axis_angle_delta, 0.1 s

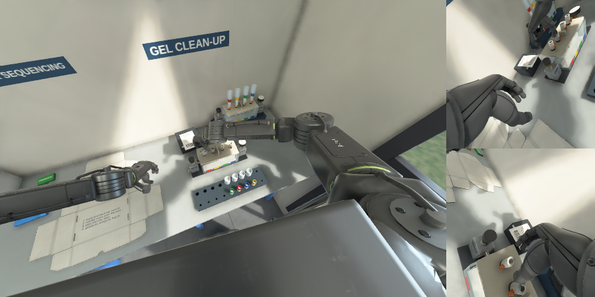R 531 -13 945, 0 1 -100, 79 61 0, 42, tips -1 7 101, 20 61 106, 6 62 105, -8 34 55, -18 32 50. L 417 194 984, 0 0 -100, -95 30 0, 28, tips 13 -19 105, 20 -60 106, 5 -60 105, -8 -34 55, -18 -33 50. Base. Head -14 56. Camera 123 -18 1532, 54 -13 -83, -24 -97 0

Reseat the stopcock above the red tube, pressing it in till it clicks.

right position: 0.0 0.4 0.0; rotation: -0.81 -0.43 0.40 0.2; gripper: 3.2; thumb: 1.2 1.0 0.3; index: 0.0 0.0 0.0; middle: 0.0 0.0 0.0; little: 0.1 0.0 -0.1
left position: 0.0 0.1 0.0; rotation: -0.98 -0.19 0.10 0.1; gripper: 2.8; thumb: 0.0 0.0 0.0; index: 0.0 -0.1 0.0; middle: 0.0 0.0 0.0; ring: 0.0 0.0 0.0; little: 0.0 0.0 0.0
base: 0.0 0.0 0.0
